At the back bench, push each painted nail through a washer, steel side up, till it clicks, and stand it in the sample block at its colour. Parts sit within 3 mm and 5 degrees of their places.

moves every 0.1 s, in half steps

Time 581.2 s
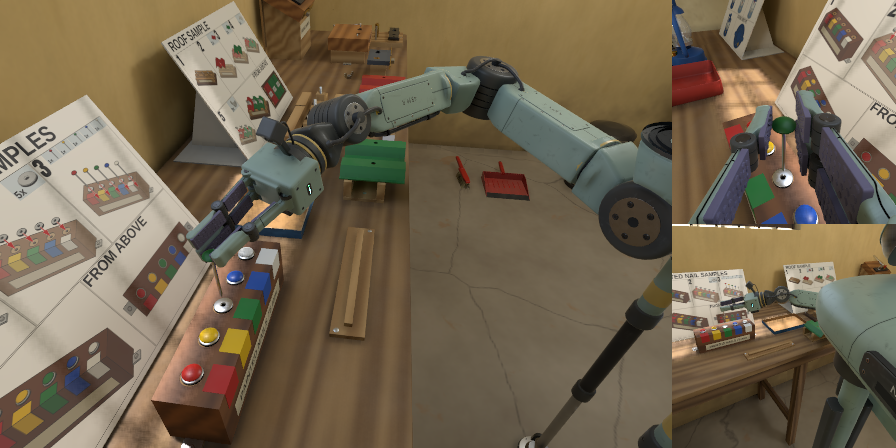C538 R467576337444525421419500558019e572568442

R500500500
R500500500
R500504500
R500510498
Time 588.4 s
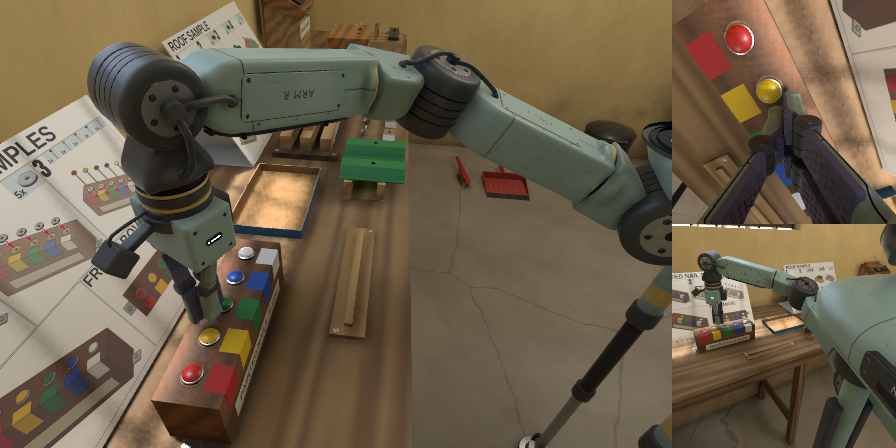C538 R464591330500600500419500558000e533549384

R505508550
R504518530
R501524510
R500524500
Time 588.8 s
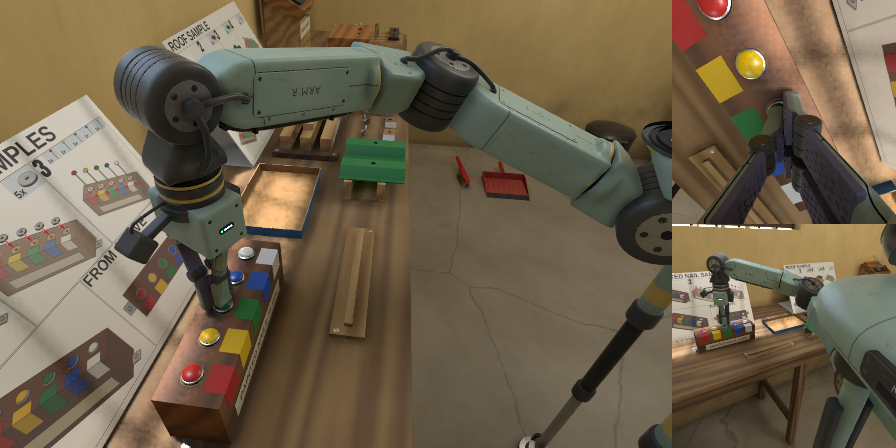C538 R465593335499600500419500558000e534550391

R498528500
R498534500
R498536500
R498538500
hold
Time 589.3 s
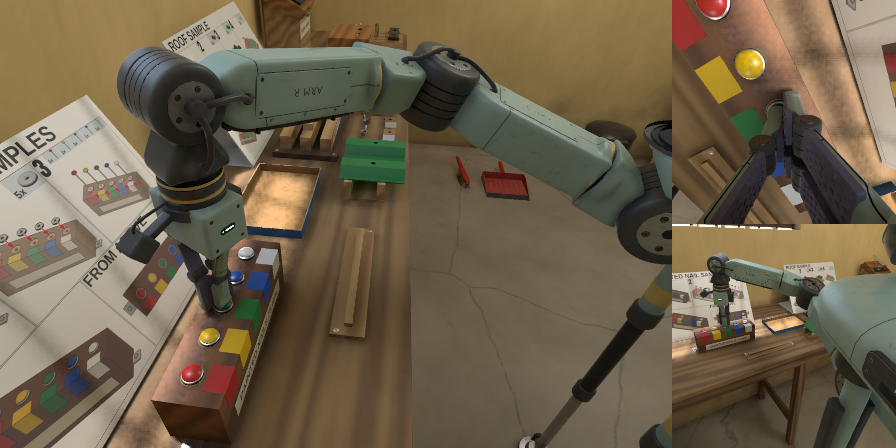C538 R465593335499600499419499558000e534550391

hold
R498512500
R499490504
R503480522
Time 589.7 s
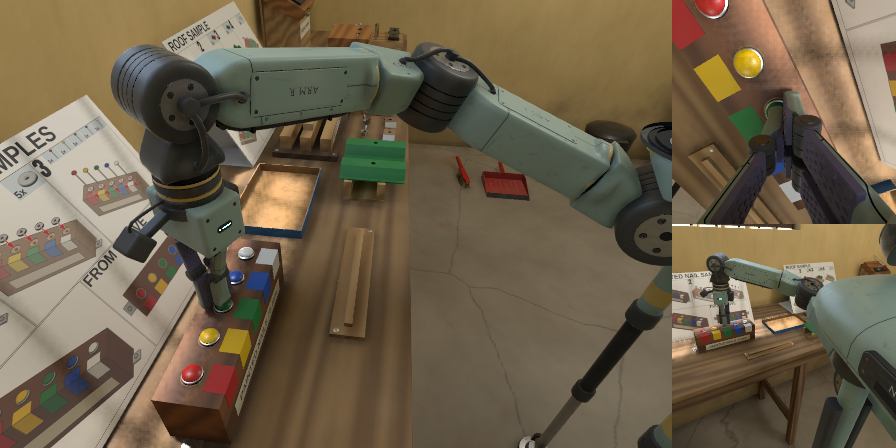C538 R465593335500600500419500558000e534550391

R508480543
R508494555
R505508552
R502518530
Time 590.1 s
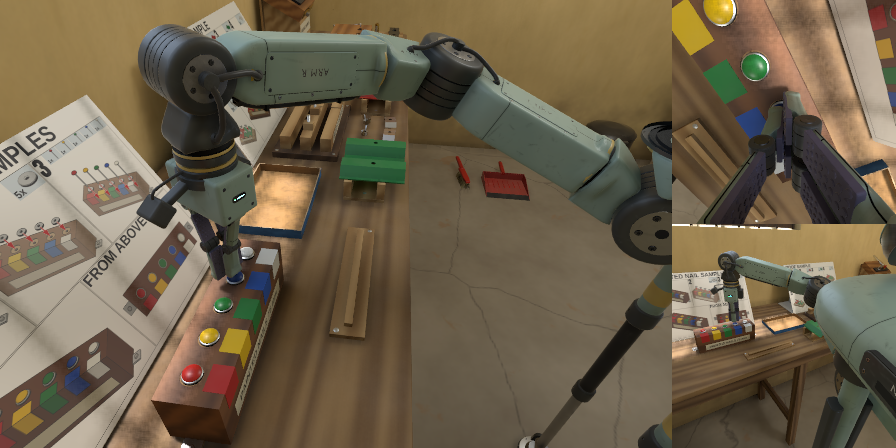C538 R466592347500600500419500558000e538549399

R501524508
R500526500
R500528498
R500534498
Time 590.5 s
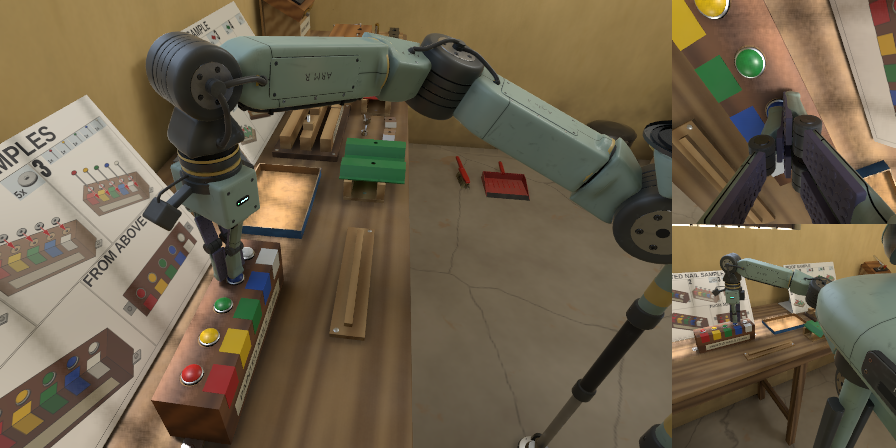C538 R467593347499600500419499558000e538550400

R498538500
hold
hold
R500512498
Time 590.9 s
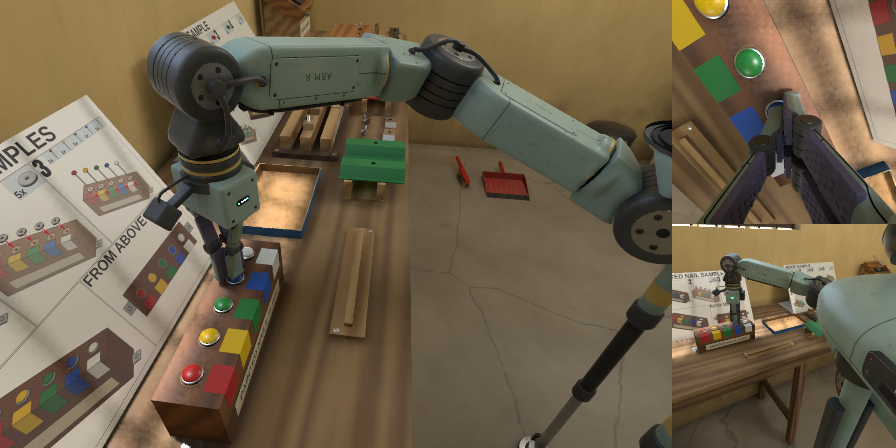C538 R466593347499600499419499558000e538550400

R500490502
R503480520
R506480542
R506494554
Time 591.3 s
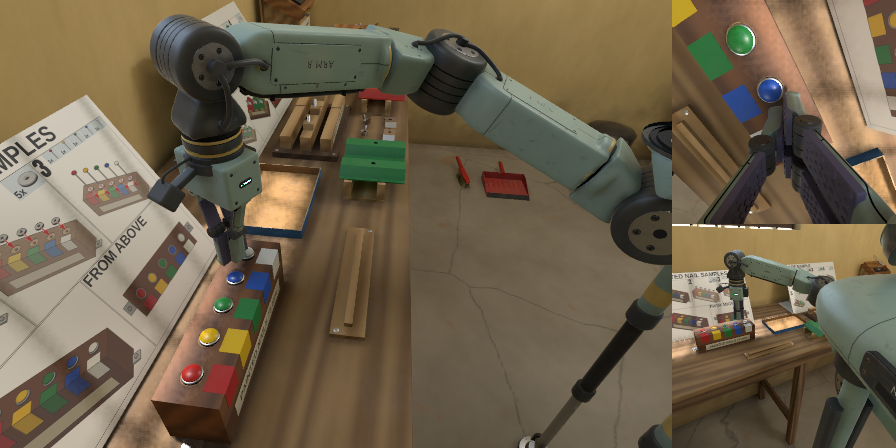C538 R467590353500600500419500558000e540548402

R505508552
R503518532
R501524510
R500526498
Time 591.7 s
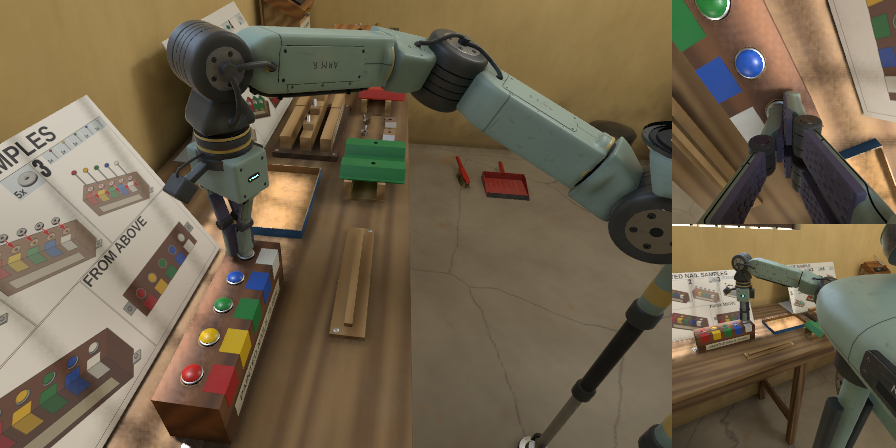C538 R468593359500600500419500558000e542550408

R500528498
R500534500
R500536500
hold
hold
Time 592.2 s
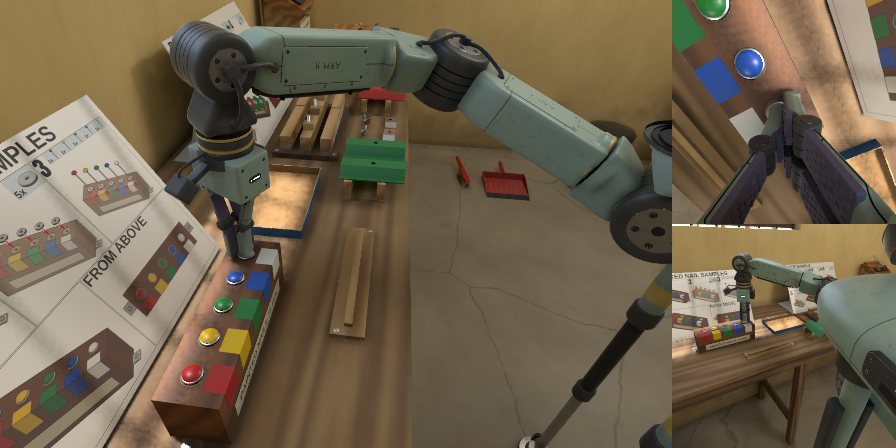C538 R468593359499600500419499558000e542550408

R500526500501500496540
R500512498
R502484500
R508448499500500500500
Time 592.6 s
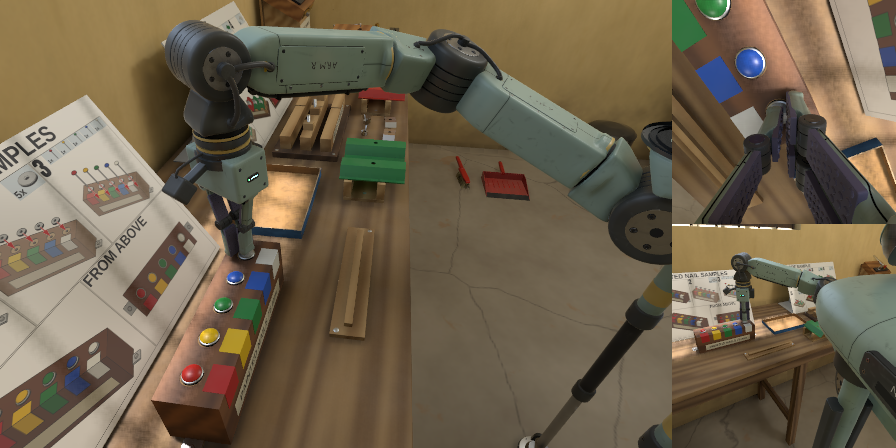C538 R468592359501600500419500558008e542549407

R521416495
R535404493
R551408493
R566420493
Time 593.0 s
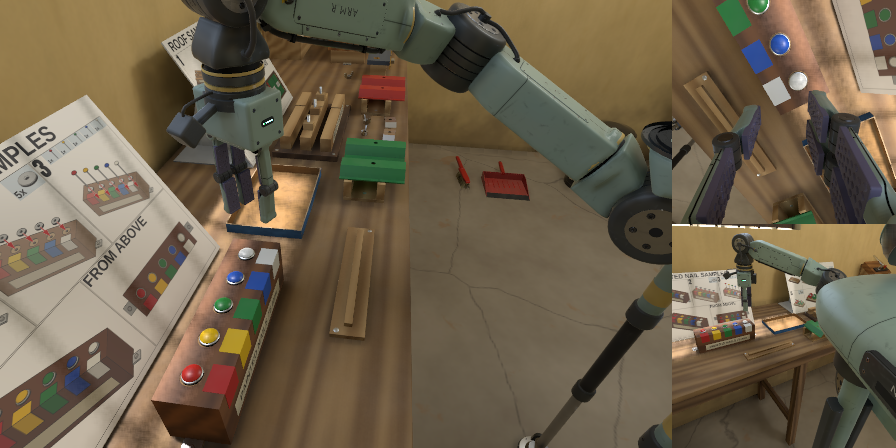C538 R476573357500600500419500558040e547540406

R574440491
R574460491
R558480494e524494523
R536494495e503516518
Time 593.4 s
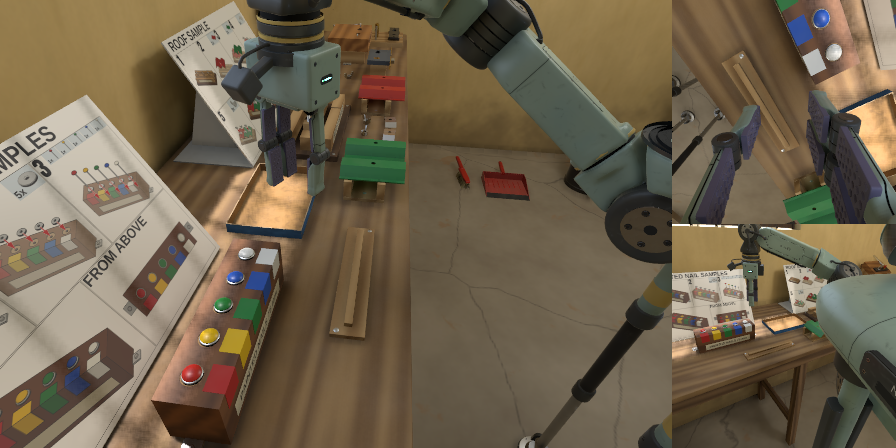C538 R491563356499600500419499559040e555534411

R516502498e495516511
hold
hold
hold
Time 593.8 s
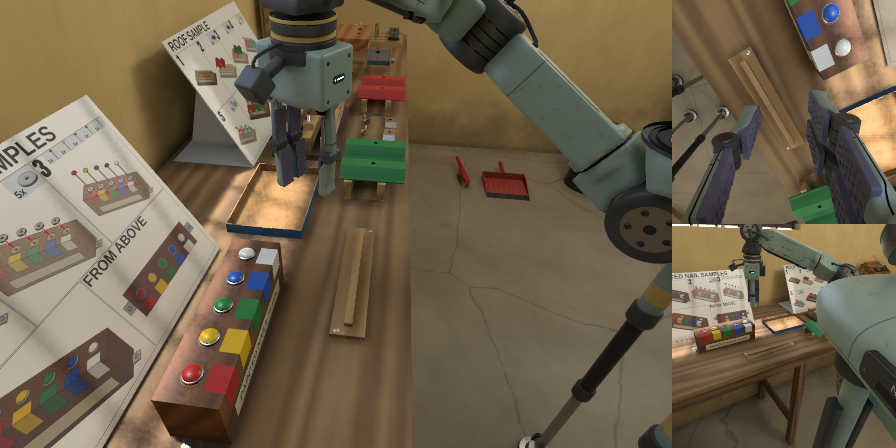C538 R493563355500600500419500559040e554536412

hold
hold
hold
hold
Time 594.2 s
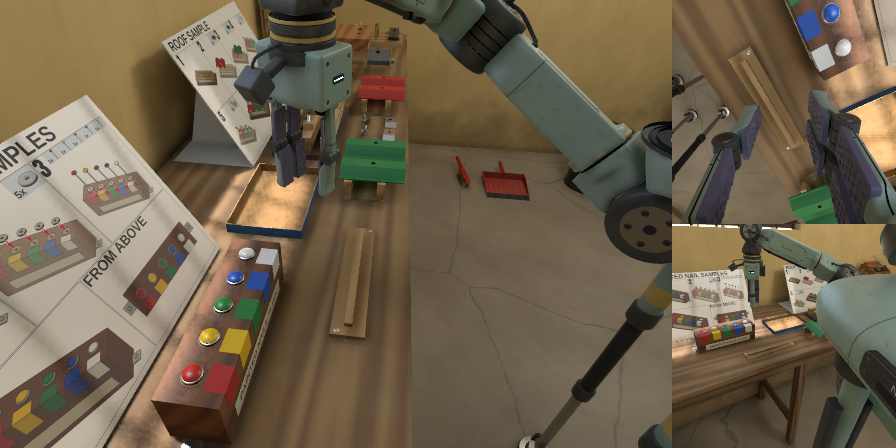C538 R493563355500600500419500559040e554536412

hold
hold
hold
hold
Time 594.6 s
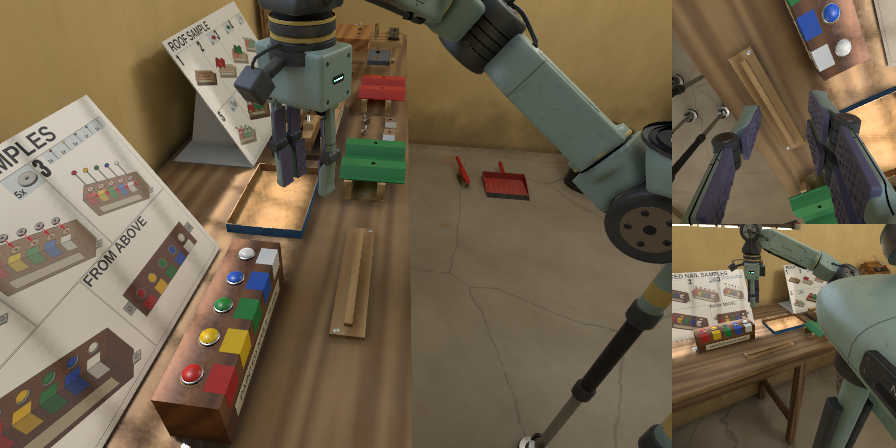C538 R493563355500600500419500559040e554536412

done
